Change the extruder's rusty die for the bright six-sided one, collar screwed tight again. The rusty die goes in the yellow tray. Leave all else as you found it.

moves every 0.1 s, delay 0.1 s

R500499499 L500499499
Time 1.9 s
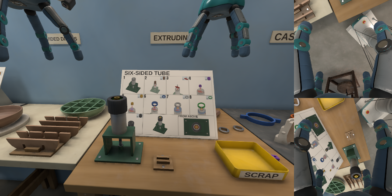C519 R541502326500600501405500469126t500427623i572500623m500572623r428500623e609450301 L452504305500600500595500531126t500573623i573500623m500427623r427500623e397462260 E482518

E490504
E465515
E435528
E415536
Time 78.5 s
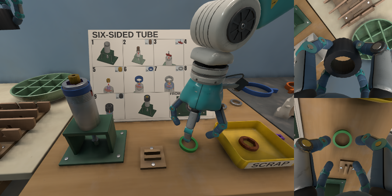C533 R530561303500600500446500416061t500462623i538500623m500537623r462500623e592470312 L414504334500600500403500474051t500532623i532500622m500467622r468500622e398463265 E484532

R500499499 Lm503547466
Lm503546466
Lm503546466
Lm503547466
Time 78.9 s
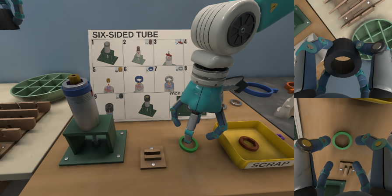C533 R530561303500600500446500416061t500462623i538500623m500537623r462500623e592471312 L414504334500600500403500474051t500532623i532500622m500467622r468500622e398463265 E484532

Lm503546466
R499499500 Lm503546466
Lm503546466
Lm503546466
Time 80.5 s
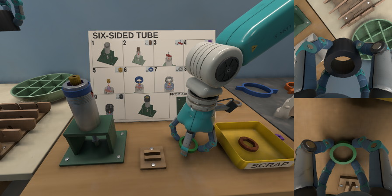C533 R530575303500600500446500416049t500469623i530500623m500532623r469500623e589480313 L414505334500600500403500474051t500532623i532500622m500468622r468500622e398464265 E484532

Rt500500499i500500499m500496500r499500500 Lm503546466
Rt500504499i495500499r504500499 Lm503546466
Rt500508498i489500497m500492498r511500497 Lm503546466
Rt500512496i484500494m500487495r516500494 Lm503546466
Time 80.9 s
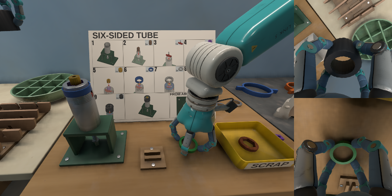C533 R530575303500600501446500416045t500471623i529500623m500530623r470500623e589480313 L414505334500600500403500474051t500532623i532500622m500468622r468500622e398464265 E484532

Ri484500494m500486494r516500494 Lm503546466
R501494498m500486495 Lm503546467
R500485499r515500495 Lm503546467
R498473500 Lm503546467
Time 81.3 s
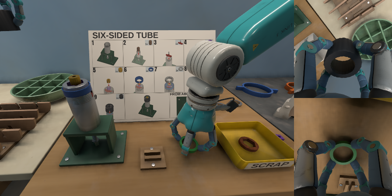C533 R530574303500600500446500416043t500473623i528500623m500529622r471500623e590480313 L414505334500600500403500474051t500532623i532500622m500467622r468500622e398463265 E484532

R495464500 Lm503546466
R489458499e496473500 Lm503546466e500499500
R481455498e488471501 Lm503546467
R474455498 Lm503546467
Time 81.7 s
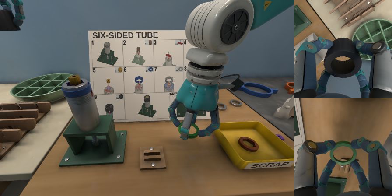C533 R526558303500600500446500416043t500473623i528500623m500529622r471500623e590471313 L414505334500600500403500475051t500532623i532500622m500468622r468500622e398463265 E484532

R470457498500499499500 Lm503546467
R467460498 Lm503546466
R465462498500500500500 Lm503546466
R463463498 Lm503546467
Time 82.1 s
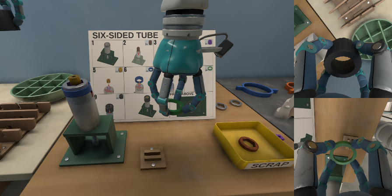C533 R513540302500600500446500416043t500473623i528500623m500529622r471500623e581460313 L414505334500600500403500474051t500532623i532500622m500468622r468500622e398463264 E484532

R461464497 Lm503546467
R460466497 Lm503546467
R459467497 Lm503546466
R459468498 Lm503546466
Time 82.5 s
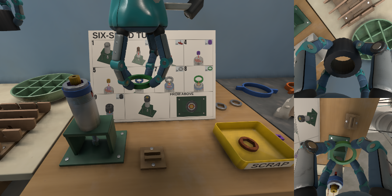C533 R496525301500600500446500416043t500473623i528500623m500529622r471500623e567454312 L414505334500600500403500474051t500532623i532500622m500467622r468500622e398463264 E484532

R458469498 Lm503546467
R456471497501500500500 Lm503546467
R456474497 Lm503546467
R462481497 Lm503546466
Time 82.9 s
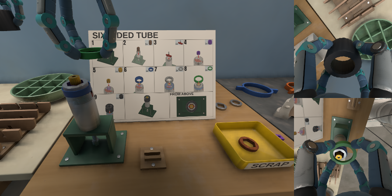C533 R477512300501600500446500416043t500473623i528500623m500529622r471500623e551449309 L414505334500600500403500474051t500532623i532500622m500467622r468500622e398463264 E484532

R471490498 Lm503546466
R482496499 Lm503546467
Lm503546467
Lm503546467
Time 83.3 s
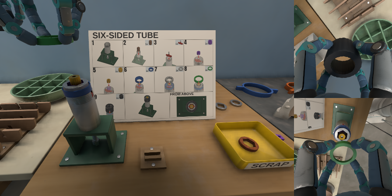C533 R466509299501600500446500416043t500473623i528500623m500529622r471500623e539448304 L414505334500600500403500474051t500532623i532500622m500467622r468500622e398463264 E484532

R501499499 Lm503546466
Lm503546466
Lm504546467
Lm504546467
Lm504546467
R501499498 Lm504546466
Lm504546466
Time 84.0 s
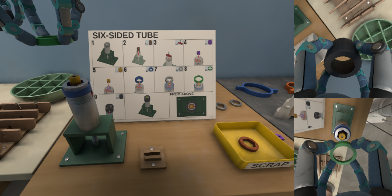C533 R466509299500600500446500416043t500473623i528500623m500529622r471500623e538449304 L414505334500600500403500474051t500532623i532500622m500467622r468500622e398463264 E484532

Lm504546467
Lm504546467
R501501500 Lm504546467
R503511501 Lm504546466
R505522502 Lm504546466
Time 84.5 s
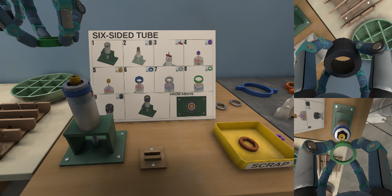C533 R467510299500600500446500416043t500473623i528500623m500529622r471500623e539449304 L414505334500600500403500474051t500532623i532500622m500467622r468500622e398463265 E484532

R504529501 Lm504546467
R502529500 Lm504546467
R501522499 Lm504546467
R501515499 Lt500466483m504546466
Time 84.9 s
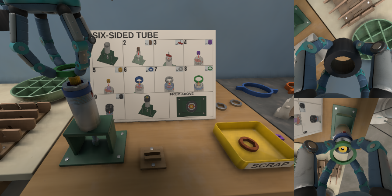C533 R468521300500600500446500416043t500473623i528500623m500529622r471500623e539454306 L414505334500600500403500474051t500532623i532500622m500467622r468500622e398463264 E484532

R500511499 Lm504546466
R500508499 Lm504546467
R500504499 Lm504546467
Lm504546467
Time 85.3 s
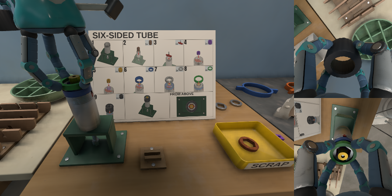C533 R468527300500600500446500416043t500473623i528500623m500529622r471500623e539458306 L414505334500600500403500474051t500532623i532500622m500467622r468500622e398463264 E484532

Lm504546466
Lm504546466
Lm504546467
Lm504546467
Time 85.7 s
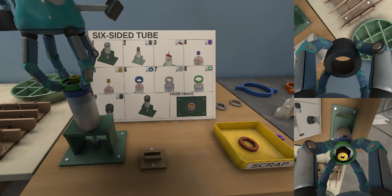C533 R468527300500600500446500416043t500473623i528500623m500529622r471500623e538458306 L414505334500600500403500474051t500532623i532500622m500467622r468500622e398463264 E484532

R500498499t500507498i489499497m500490497r511499497 Lm504546467
Rt500502499i497500499m500497499r503500499 Lm504546466
Rt500499500i501500500m500501500r499500500 Lm504546466
Rt500498500i502500500m500502500r498500500 Lm504546467
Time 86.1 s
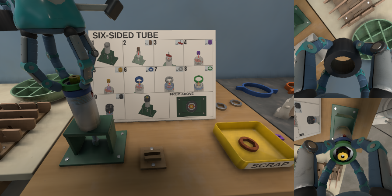C533 R468527300500600500446500416044t500472623i528500623m500530622r471500623e538458306 L414505334500600500403500474051t500532623i532500622m500467622r468500622e398463264 E484532

R501497499t500497500i503500500m500503500r497500500 Lm504546467
R500489499t500495500i505500500m500504500r496500500 Lm504546467
R501480500t500492500i508500500m500507500r493500500 L503498498501501500500m504546466
R506471503m500505500 L513497492501502500500m504546466
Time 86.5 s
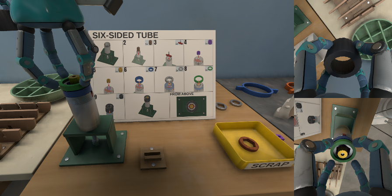C533 R468524300500600500446500416052t500468623i532500623m500533623r467500623e539457306 L414505334500600500403500475051t500532623i532500622m500467622r468500622e398463264 E484532

R514467505 L524496485500503500500m504546467
R529471512 L535495479500504500500m504546467
R543478518m500501501 L541494476500504500500m504546467
R549484521 L544493475500503500500m504546466
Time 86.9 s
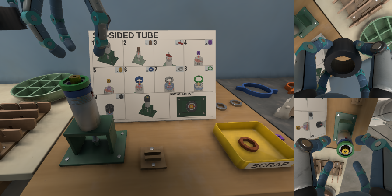C533 R474513303500600500446500416062t500462623i538500623m500537623r462500623e546450307 L423504329500600500402500479051t500532623i532500622m500467622r468500622e395463263 E484532

R550488522 L545492475500503500500m504546466
R550489522 L545493474499504500500m504546467
R551490521 L545493474499504500500m504546467e510489504
R551490521 L545493475500504500500m504546467e513486505
